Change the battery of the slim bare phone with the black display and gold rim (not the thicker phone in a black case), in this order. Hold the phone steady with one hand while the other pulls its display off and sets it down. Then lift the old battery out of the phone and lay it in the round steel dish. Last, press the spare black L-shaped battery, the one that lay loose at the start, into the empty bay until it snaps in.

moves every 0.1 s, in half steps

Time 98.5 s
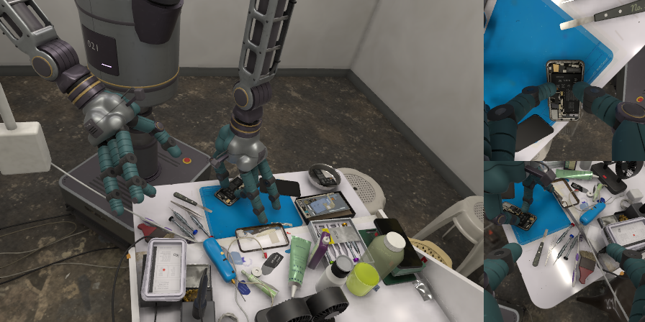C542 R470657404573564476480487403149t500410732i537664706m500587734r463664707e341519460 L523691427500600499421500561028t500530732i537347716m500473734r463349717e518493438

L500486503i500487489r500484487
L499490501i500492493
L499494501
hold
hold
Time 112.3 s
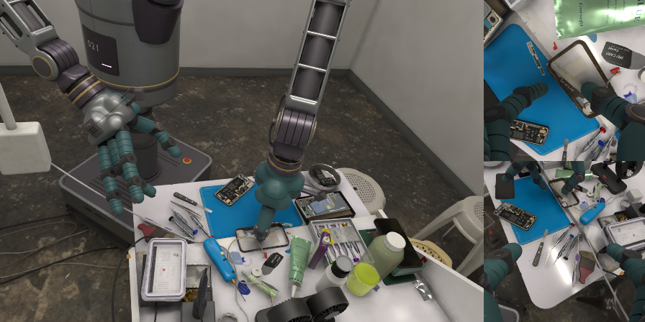C542 R470657404573565476480487403149t500410732i537664706m500587734r463664707e341519460 L549689392503600499466500406057t500544732i537343713m500459735r463336707e549510459

hold
Lt500501500
L497498503i500496496
L496498504i500498498
L491498505i500498498
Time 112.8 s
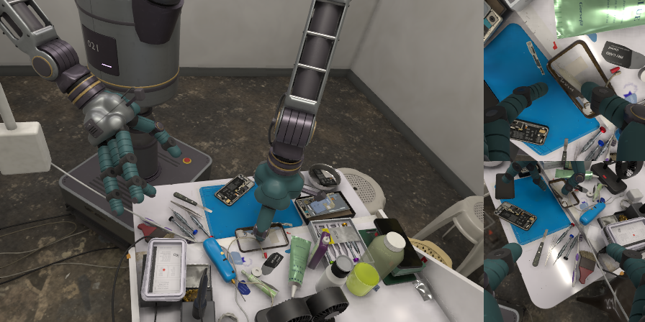C542 R470657404573565476480487403149t500410732i537664706m500587734r463664707e341519460 L549689392503600499466500406057t500544732i537338709m500459735r463336707e549510458

L490498507t500501500i500496496
L488498508
L490498510t500501500
hold
L496498504
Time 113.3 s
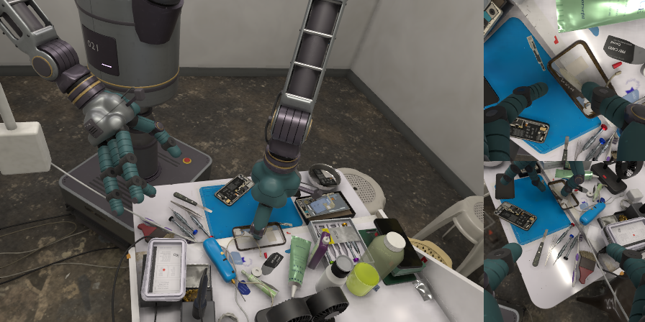C542 R470657404573565476480487403149t500410732i537664706m500587734r463664707e341519460 L547689394503600499466500406058t500545732i537339709m500459735r463336707e548509458

hold
hold
hold
L500498500
L501498499
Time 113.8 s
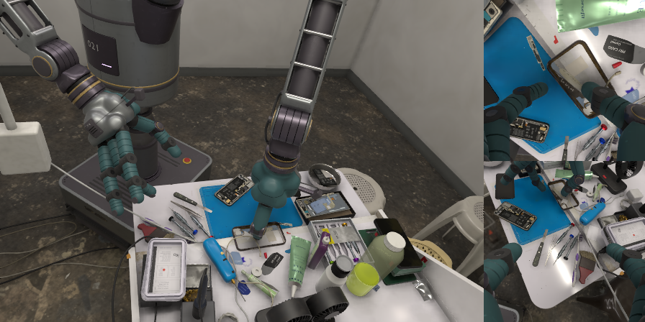C542 R470657404573565476480487403149t500410732i537664706m500587734r463664707e341519460 L547689394503600499466500406058t500545732i537339709m500459735r463336707e548509458

L504498496
L507498493t500501501
L509498495
L507496496
hold
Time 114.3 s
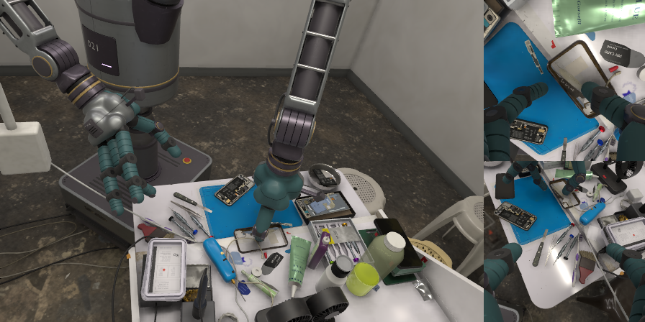C542 R470657404573565476480487403149t500410732i537664706m500587734r463664707e341519460 L549689392503600499466500406058t500545732i537339709m500459735r463336707e549510458

L503492500
L501490501
L501486501
Lt500499500
L499492501
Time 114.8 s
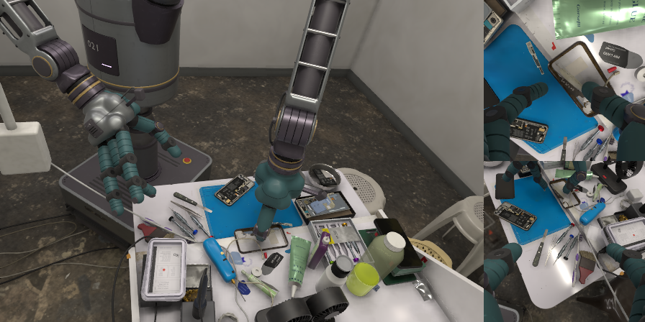C542 R470657404573565476480487403149t500410732i537664706m500587734r463664707e341519460 L549687392503600499466500406058t500545732i537339709m500459735r463336707e549509459

hold
hold
L487496507499504501500
L474496508500506503500
L467496509501508504500
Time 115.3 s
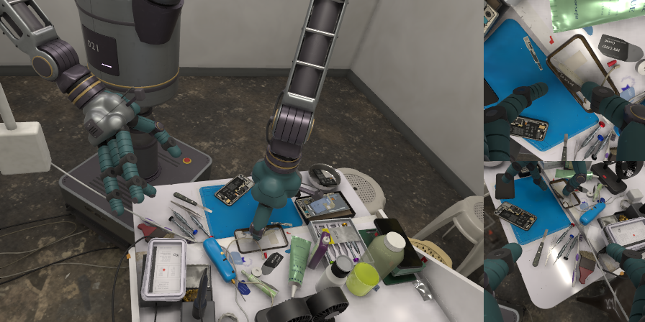C542 R470657404573565476480487403149t500410732i537664706m500587734r463664707e340519460 L546687392502600499463500407058t500545732i537339709m500459735r463336707e548509459

L467496509501508504500
L480500508
L493504504501500501500
L500504503
L500504503
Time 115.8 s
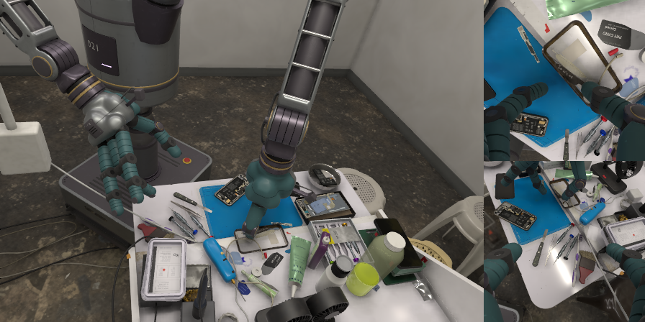C542 R470657404573565476480487403149t500410732i537664706m500587734r463664707e341519460 L542689393500600500461500408057t500544732i537339709m500459735r463336707e548510458

hold
hold
hold
hold
Lt500501499
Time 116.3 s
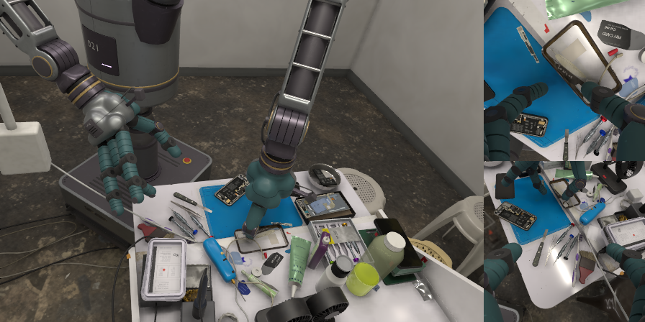C542 R470657404573565476480487403149t500410732i537664706m500587734r463664707e341519460 L542689393500600500461500408057t500544732i537339709m500459735r463336707e549510458

hold
hold
hold
hold
hold
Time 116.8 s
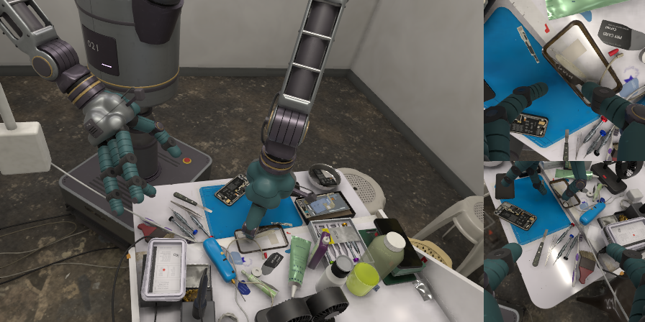C542 R470657404573565476480487403149t500410732i537664706m500587734r463664707e341519460 L542689393500600500461500408058t500545731i537339709m500459735r463336707e549510458

Lt500500501
hold
hold
hold
hold
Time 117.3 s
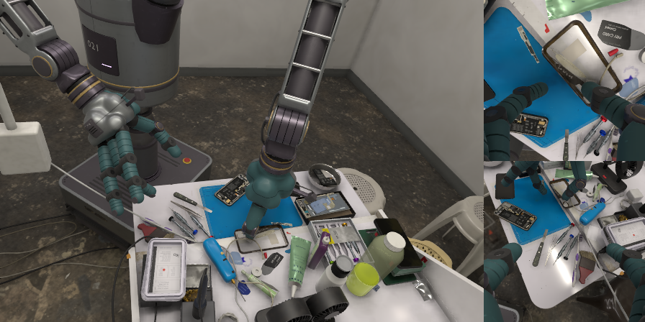C542 R470657404573565476480487403149t500410732i537664706m500587734r463664707e341519460 L542689393500600500461500408058t500545732i537339709m500459735r463336707e549510458

hold
hold
hold
hold
hold
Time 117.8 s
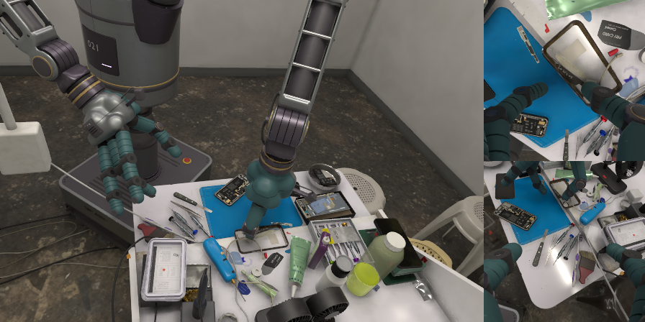C542 R470657404573565476480487403149t500410732i537664706m500587734r463664707e341519460 L542689393500600500461500408058t500545732i537339709m500459735r463336707e549510458

L496498501500492500500
L494498503500482500500
L491498503500474500500
L491498503501472499500
L491498503501474499500
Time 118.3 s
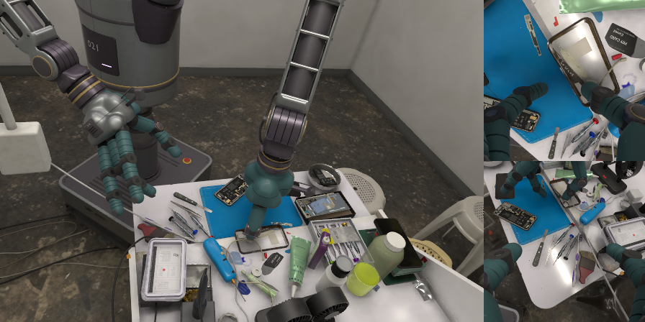C542 R470657404573565476480487403149t500410732i537664706m500587734r463664707e341519460 L541689393500600500479500402057t500544732i537339709m500459735r463336707e547509457

L493498501501476499500
L494498503501484499500
hold
hold
hold
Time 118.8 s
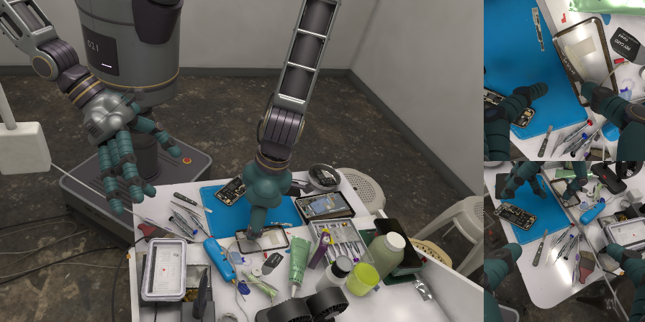C542 R470657404573565476480487403149t500410732i537664706m500587734r463664707e341519460 L540689393500600500488500401057t500544732i537339709m500459735r463336707e545508455

L500498503
L500498503500500500500t500501500
hold
hold
hold
hold
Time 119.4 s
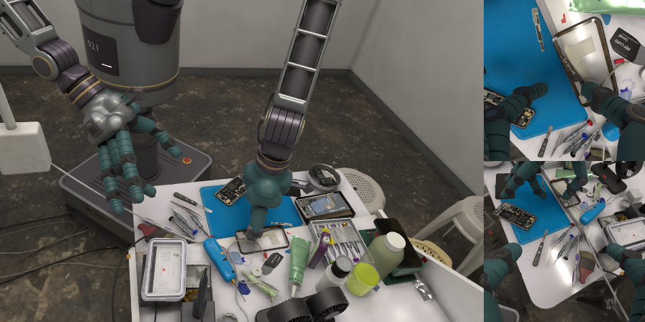C542 R470657404573565476480487403149t500410732i537664706m500587734r463664707e341519460 L540689393500600500488500401057t500544732i537339709m500459735r463336707e546508455

hold
hold
hold
L494498503500488500500
L489498503500476500500
L484498504501468499500
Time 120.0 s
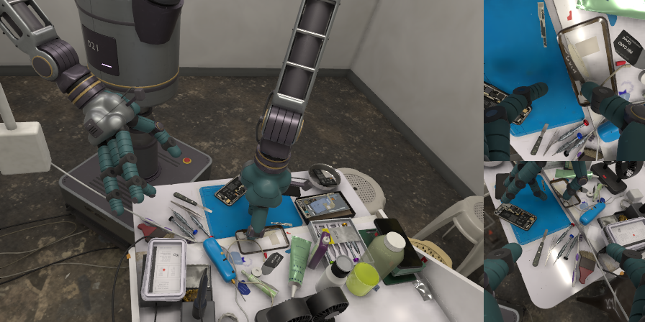C542 R470657404573565476480487403149t500410732i537664706m500587734r463664707e341519460 L539689393500600499499499400057t500544732i537339709m500459735r463336707e545508455

L483498502501464499500
L482498501501460499500t500501501
L480498500501460499500
L482498498501462499500
L484498498501466499500
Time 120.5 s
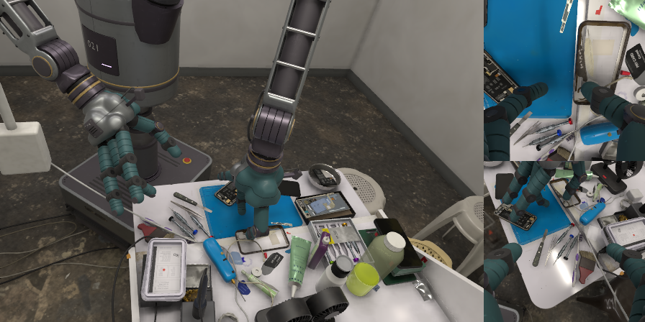C542 R470657404573565476480487403149t500410732i537664706m500587734r463664707e341519460 L534689393500600499533499406057t500544732i537339709m500459735r463336707e539505450

L487498498503474500500
L492498500501482501500t500502500
L496496501
L499492501500498500500
L499482501
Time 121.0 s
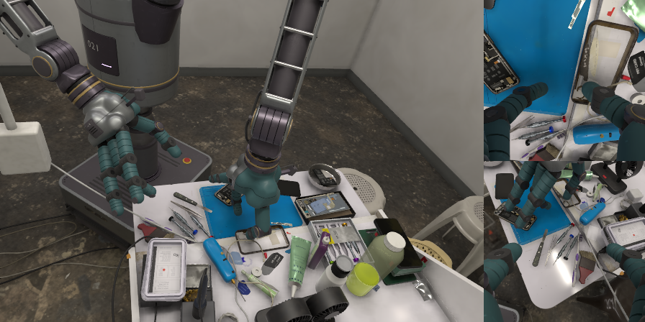C542 R470657404573565476480487403149t500410732i537664706m500587734r463664707e341519460 L533688392500600500544500410059t500546732i537339710m500459735r463336707e537504448

L497472503t500499500
L497460508
L495454513
L497466508
hold
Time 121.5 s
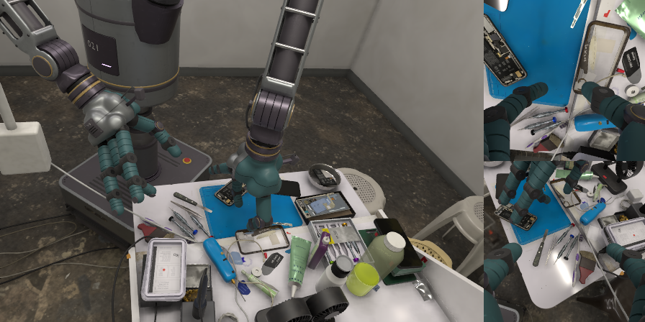C542 R470657404573564476480487403149t500410732i537664706m500587734r463664707e340519460 L532680393500600499544499410058t500545732i537339710m500459735r463336707e536497451

L500498503
hold
hold
hold
hold
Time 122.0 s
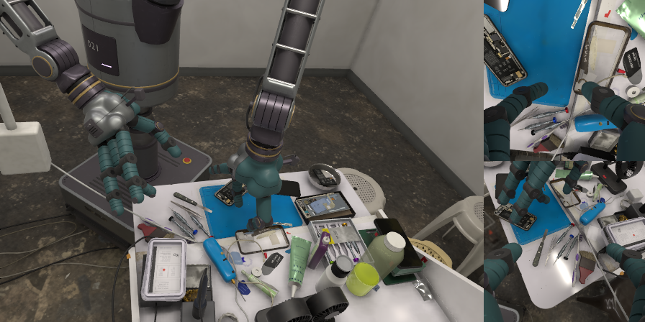C542 R470657404573565476480487403149t500410732i537664706m500587734r463664707e341518460 L532680393500600500544500410058t500545732i537339710m500459735r463336707e537497451

L498496504
hold
hold
hold
L497466514502512490500t500505500m500494500
L492440527503524483500t500510500m500489500
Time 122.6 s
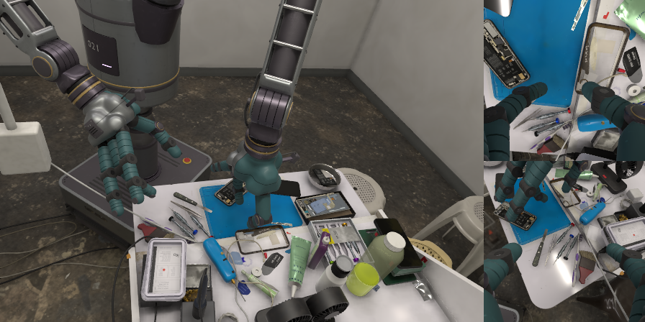C542 R471657404573565476480487403149t500410732i537664706m500587734r463664707e340519460 L532677395504600500539499408063t500547732i537339710m500456735r463336707e535495451

L492428532502528479500t500515500m500484500
R497496506 L499438537503528477500t500514500m500487500
L509450536505528476500
L516458534506528478500
L520462536506528478500
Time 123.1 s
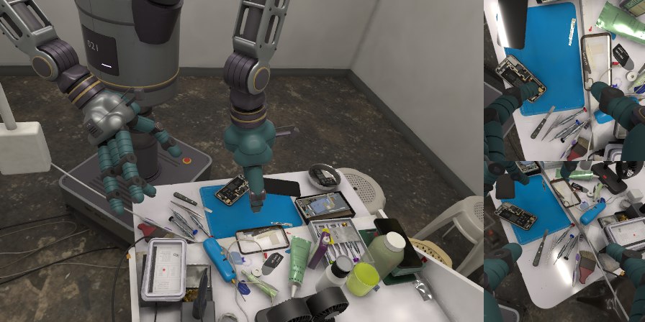C542 R470657404573564476480487403149t500410732i537664706m500587734r463664707e341519460 L535664404523597498513495401092t500562732i537339710m500441735r463336707e520478450

L522464537506528478500
L520464539506528478500
L520464539505528476500
L520464536503526477500
L519468534503524480500
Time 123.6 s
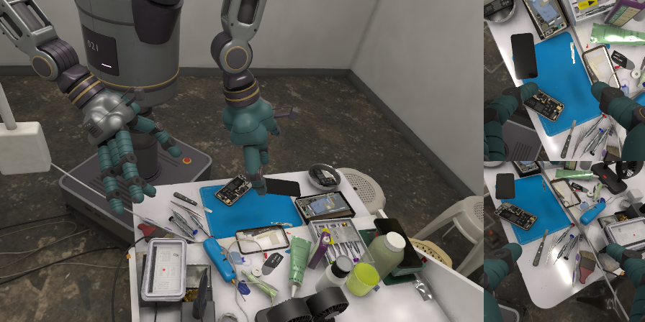C542 R470657404573564476480487403149t500410732i537664706m500587734r463664707e341519460 L541655412540591493486498401093t500562732i537339710m500441735r463336707e513470452

L514478523503514486500
hold
L500498503501500499500
L499498501
hold
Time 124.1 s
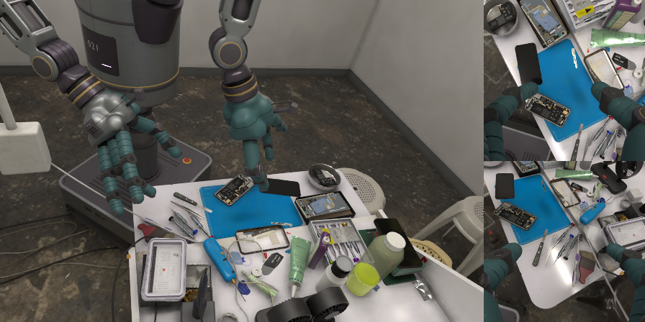C542 R470657404573565476480487403149t500410732i537664706m500587734r463664707e341519460 L542654414543590492481500402093t500562732i537339710m500441735r463336707e512469453

hold
hold
hold
hold
hold
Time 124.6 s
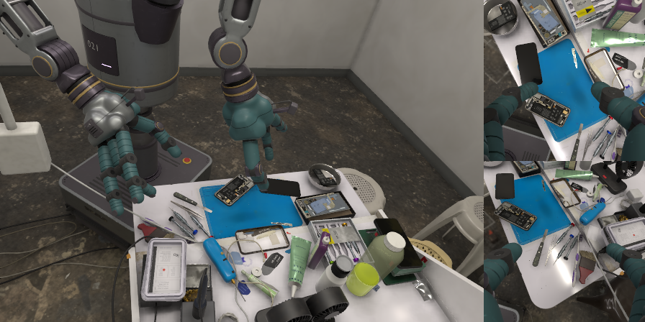C542 R470657404573565476480487403149t500410732i537664706m500587734r463664707e341518460 L542654414543590492482500402093t500562732i537339710m500441735r463336707e512469453

hold
hold
hold
hold
hold
